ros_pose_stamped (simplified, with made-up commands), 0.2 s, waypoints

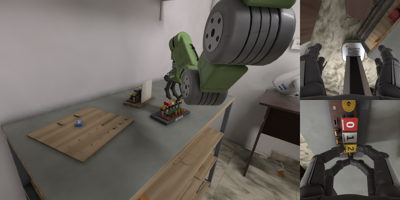R 163 -628 83, -5 -10 -99, 82 -58 1, 21, tips 18 -17 145, 18 20 145, -18 5 141, -18 -5 141. L 452 80 190, 0 0 -100, 0 -100 0, 126, tips 18 74 147, 18 -74 147, -18 -74 147, -18 74 147. Base. Camera 190 102 357, 13 -92 -37, -99 -16 6
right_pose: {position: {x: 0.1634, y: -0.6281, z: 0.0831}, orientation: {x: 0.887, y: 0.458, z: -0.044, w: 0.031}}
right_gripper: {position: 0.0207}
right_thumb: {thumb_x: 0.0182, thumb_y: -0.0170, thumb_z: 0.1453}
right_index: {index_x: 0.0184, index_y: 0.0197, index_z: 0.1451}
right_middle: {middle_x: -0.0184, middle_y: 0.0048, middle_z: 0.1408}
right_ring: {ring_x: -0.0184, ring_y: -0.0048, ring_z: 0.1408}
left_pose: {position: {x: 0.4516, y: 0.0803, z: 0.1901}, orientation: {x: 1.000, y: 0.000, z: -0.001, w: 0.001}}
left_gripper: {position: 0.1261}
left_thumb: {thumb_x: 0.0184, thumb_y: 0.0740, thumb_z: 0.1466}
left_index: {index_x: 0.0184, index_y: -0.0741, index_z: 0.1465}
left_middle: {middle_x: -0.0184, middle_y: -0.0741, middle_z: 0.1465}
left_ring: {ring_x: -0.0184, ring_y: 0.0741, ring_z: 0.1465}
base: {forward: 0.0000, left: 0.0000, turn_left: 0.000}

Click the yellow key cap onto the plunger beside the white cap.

right_pose: {position: {x: 0.1636, y: -0.6271, z: 0.0796}, orientation: {x: 0.887, y: 0.458, z: -0.045, w: 0.028}}
right_gripper: {position: 0.0059}
right_thumb: {thumb_x: 0.0183, thumb_y: 0.0132, thumb_z: 0.1293}
right_index: {index_x: 0.0184, index_y: -0.0260, index_z: 0.1165}
right_middle: {middle_x: -0.0184, middle_y: -0.0229, middle_z: 0.1223}
right_ring: {ring_x: -0.0184, ring_y: 0.0229, ring_z: 0.1223}
left_pose: {position: {x: 0.4519, y: 0.0794, z: 0.1903}, orientation: {x: 1.000, y: 0.000, z: 0.000, w: 0.000}}
base: {forward: 0.0001, left: 0.0000, turn_left: 0.000}
